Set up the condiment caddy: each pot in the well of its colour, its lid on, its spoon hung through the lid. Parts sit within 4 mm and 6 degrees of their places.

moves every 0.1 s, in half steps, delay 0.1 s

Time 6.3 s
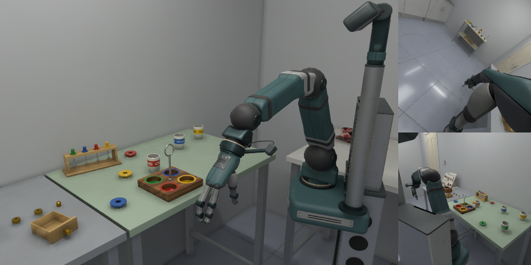C518 R514616436500600500433500426096t515488623i521606624m504606625e590554525

hold
Rm500498500
Ri498500500m500481499
Ri496500500m500456485
Ri495500500m501446462
Rm502461457
Ri498500500m502484470
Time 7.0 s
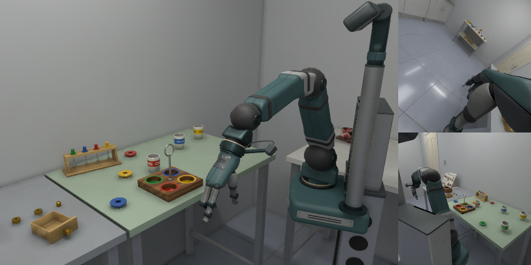C518 R514616436500600500433500426076t515488623i517605624m505552598e590554525

Rm501496488
Rm500499493
Rt500501500i500499500
R496498512500502500500t500512501i500489501
R491496529500504500500t500513501i500487501
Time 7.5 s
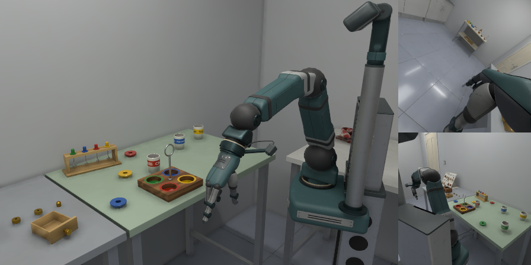C518 R514616436500600500433500426069t515489623i516604624m506544575e590554525

R483494555500508500500t500514501i500487501
R476490581499514503500t500506501i500494501m500500499
R471488597499516503500t500515500i500485500m500500497
R469488604499516504500t500504500i500496500m501500500
R466488608499516504500t500511499i500490499m500500498
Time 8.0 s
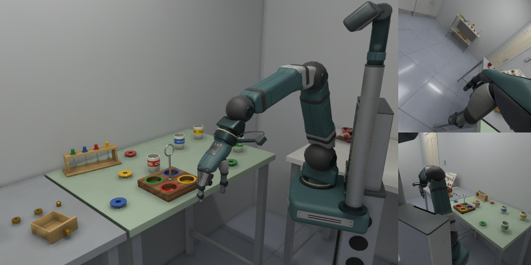C518 R508613455498600499425498434038t515510625i516582626m506544573e594550533

R467486609500518506500t500496500i500506500m500500501
R467486609500518506500m500500501
R467486609501518508500
R465486610501518508500m500500501
R467486609503518508500
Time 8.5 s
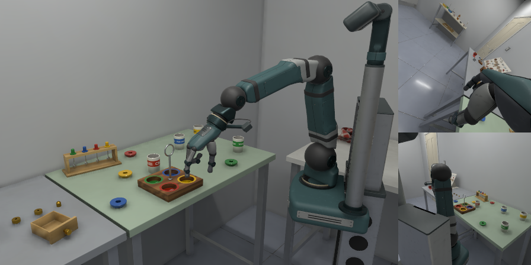C518 R500610483492600499416492447043t515507625i516587626m506544574e601546545

R465486610503518508500
R466488612503518508500
R463488611503518509500
R461490611505518509500
R460492610505518507500
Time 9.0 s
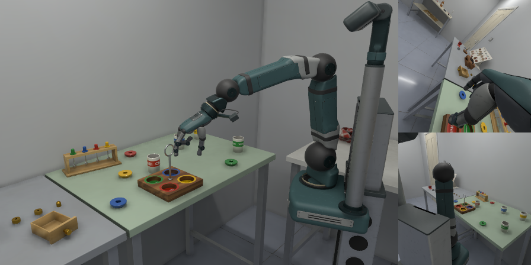C518 R491607511484599502409486462044t515507625i516587626m506544574e607545550

R458494608505518507500
R456496609505518509500
R455500607507516508500
R453504608506516506500
R450508605506516506500
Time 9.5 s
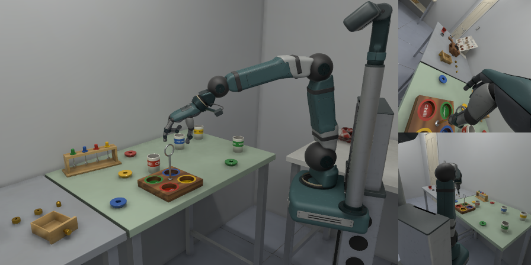C518 R479606539479597510405482476044t515507625i516587626m506544574e605545552

R448512604506514506500
R448520599506514506500
R445528596506512504500
R444534594508512504500
R444544588506510504500
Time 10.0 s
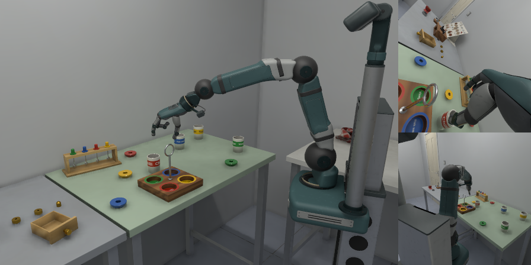C518 R465611565477596518403479488044t515507625i516587626m506544574e593547555

R447552578506508504500
R454556563505506502500
R465554546503506501500
R477542530
R485530518500502500500
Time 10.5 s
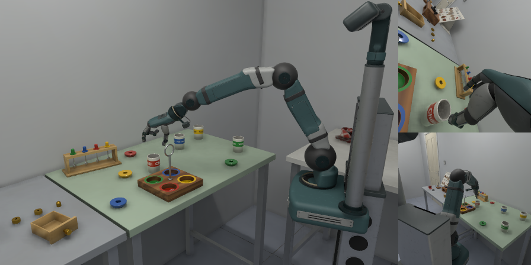C518 R453624582477595522403478494044t515507625i516587626m506544574e577554560

R493518509
hold
hold
hold
hold
R503514501
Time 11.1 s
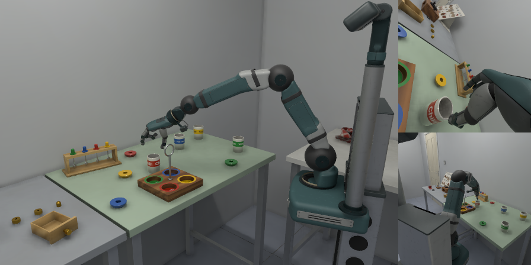C518 R452628584477595523403478494044t515507625i516587626m506544574e574556562

R504530501
R503544501
R502552499
R500550500
R500540500t500503500i500496500
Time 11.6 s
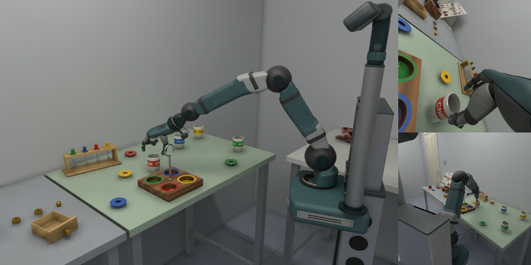C518 R452636584477595523403477494044t515507625i516587626m506544574e572557562

R500526500
R500514500i500496500
Rt500502500i500496500
Rt500502500i500496500
Rt500502500i500496500
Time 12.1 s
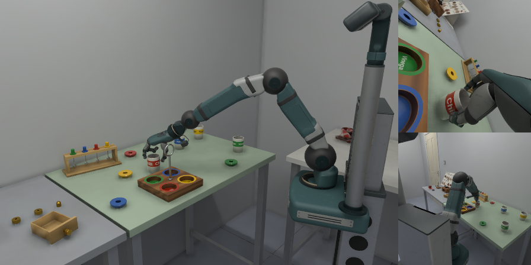C518 R452643584477595523403477494039t515509625i516582626m506544574e570558562

Rt500503500i500495500
Ri500495500
Rt500499500i500499500
Rt500503499i500496499m500500499
Rt500508499i500492499m500500497
R500498500t501511499i501490499
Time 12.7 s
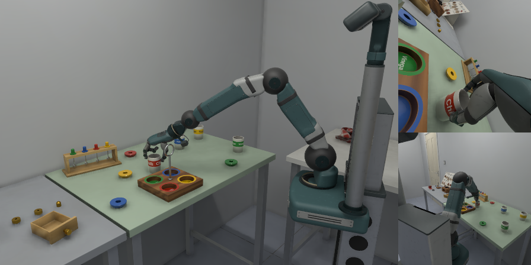C518 R452643584477595523403477494035t515510625i516578626m506544574e570558562

R499486498m500500497
R497472492t501513499i501489498m500500497
R492460471500496500500m500500497
R484456444500490500500m500500497
R476458421500486500500m500500497
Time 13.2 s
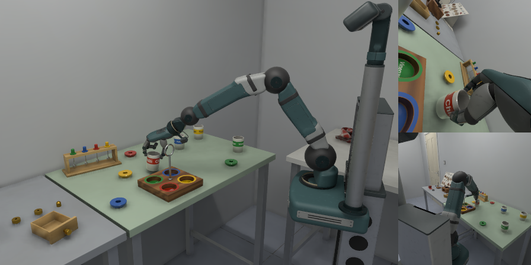C518 R451637581477595522403478493032t515512624i516576625m506544569e571557561

R474464408500484500500
R476468398499484498500m500500497
R483472393499482498500
R497476391499482498500
R511480394497484499500m500501498
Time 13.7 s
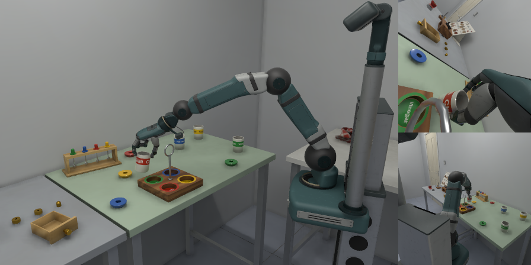C518 R445628557475595518405479479032t515512624i515576625m506544565e570558555

R534488405497486499500
R557496422499486498500
R579506447499490498500
R589518469499494498500
R578526485
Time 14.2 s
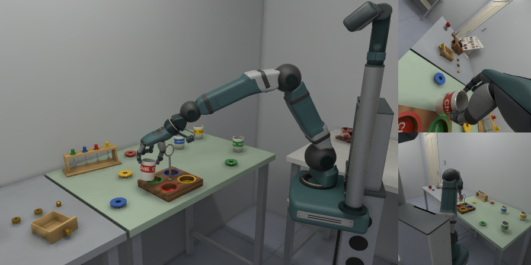C518 R457626534474595515408480466033t515513624i515576625m506545563e579553549

R560530496499498498500
R539526501
R522518501500500500500
R509510501
hold
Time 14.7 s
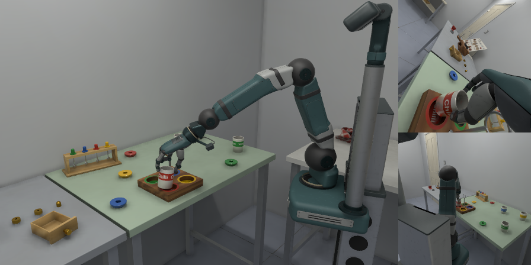C518 R471633533474595514409480465033t515513624i515576625m506545563e589549550

hold
R499496498504496494500
R499494498509492488500
R499492496511490488500
R501492496511490488500
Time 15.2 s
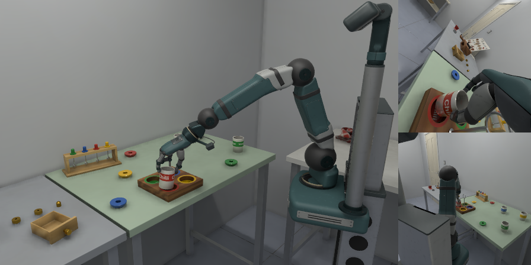C518 R472633533477596516409485462033t515513624i515576625m506545563e588549550

R501494497507492491500
R499496498506496494500
R500498500503498497500
hold
R500498500500500500500
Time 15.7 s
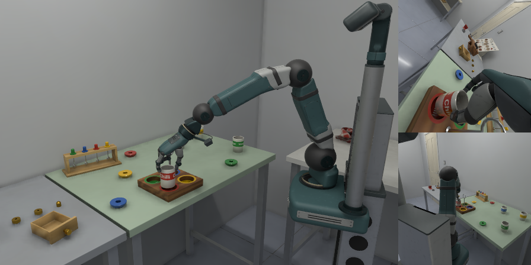C518 R472632532483596521411494456033t515513624i515576625m506545563e586550549

R500498500
R500500500t500511499i501490499
R504506501504494501500
R507514502508490499500
R504520501506492500500
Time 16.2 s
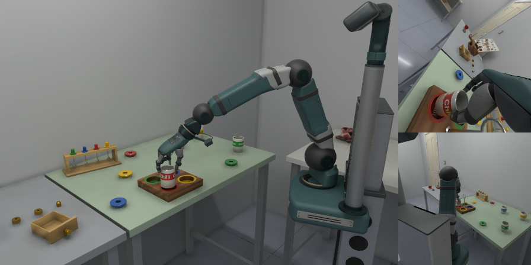C518 R472632532483596522411495454033t515513624i516576625m506545563e586550549

R502522499
R502516499
R500510500
R500504500
hold
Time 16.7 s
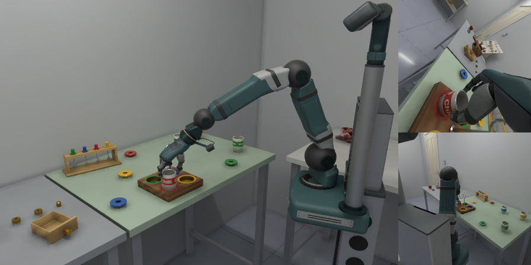C518 R473637532482595525413496451033t515513624i516576625m506545563e585550549

hold
R500504500
R500508500
R501506502
R501502502
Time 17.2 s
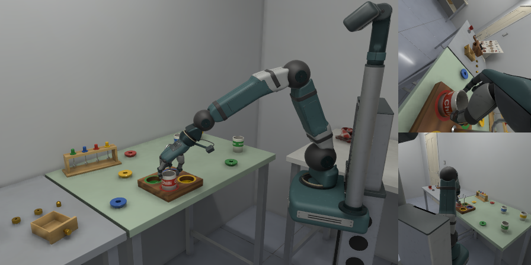C518 R473638532482595524413496451033t515513624i516576625m506545563e584550549

hold
hold
Rt500506500i500495500
R500498500t501500500i500500501
R500496500t500498500i500502500
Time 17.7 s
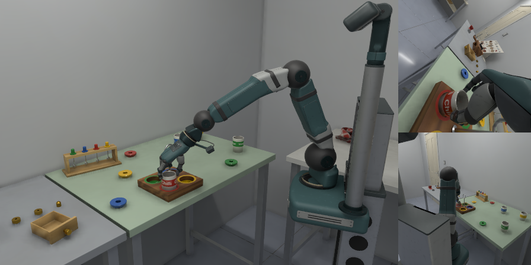C518 R473638532482595524413496451033t515513624i516576626m506545563e584550549

R500492500t500496500i500504500
R500476500t500493500i500509499m500499503
R500460500t500495500m500499506
R503456503t500499500i500504500m500500506
R507462508500502500500t499500500i500502500m500500506
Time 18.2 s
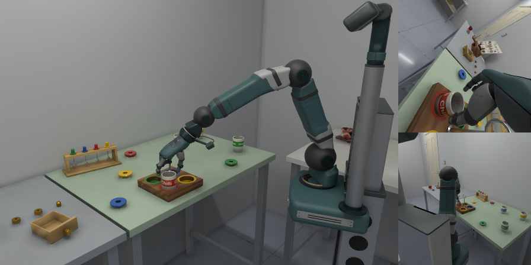C518 R473633532482595524413496451043t515506624i515585625m506544566e586550549

R523476524499506496500t500501500m500500505
R543488542498510494500t500499500m500500504
R559496560497514492500t501500500
R569498573499518492500
R569500581499520492500m500500501
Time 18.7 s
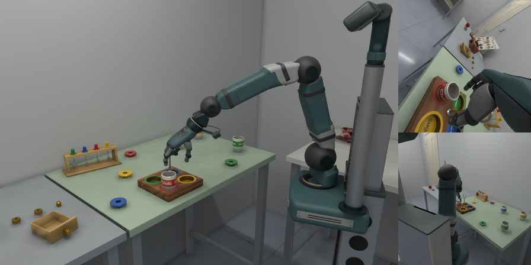C518 R483627543488596524409499459044t515506624i515587625m506544573e599546552

R569502586499522490500
R566502589497524491500
R564502592497526492500
R563500594497528492500
R562500597497528491500
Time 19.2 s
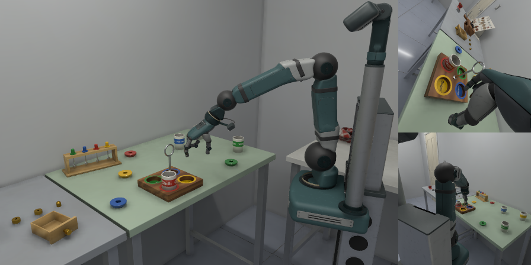C518 R500628563499597523403504477044t516506624i515587625m506544574e611544554

R558500598497530491500
R559500600497532491500
R558500603497532492500
R556500603495534493500
R556500605495534493500
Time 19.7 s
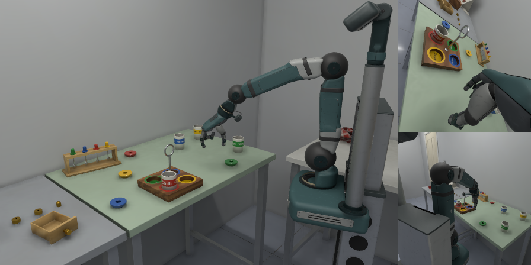C518 R516628587512598518401511505044t516506624i515587625m506544574e618544553

R555498608495534493500
R555498608495534493500
R555500608495534493500
R553500608496534495500
R555502608494534496500
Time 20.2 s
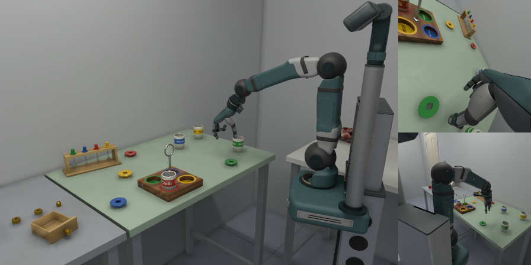C518 R531628613522597507408518535044t516506624i515587625m506544574e616544554

R555506606494532496500
R550508599497528497500
R545512584497522499500
R536516566499518498500
R525518546499510498500
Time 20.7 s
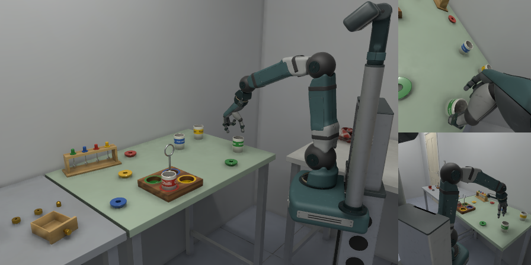C518 R543629637525597496422523558044t516506624i515587625m506544574e609545561

R516516528500506500500
hold
R506502504
hold
hold
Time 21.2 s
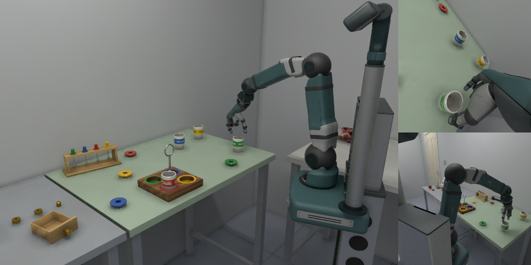C518 R547632643525597494426523563044t516506624i515587625m506544574e608545565

R500512500
R502524499500500500500
R503534501
R501538502
R500536500
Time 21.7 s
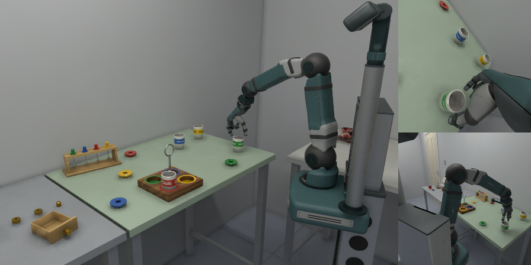C518 R547637643525597494426523563044t516506624i515587625m506544574e607546566

R499530498t500504500i500495500
R500518500
R500510500t500504500i500495500
Rt500504500i500495500
Ri500495500
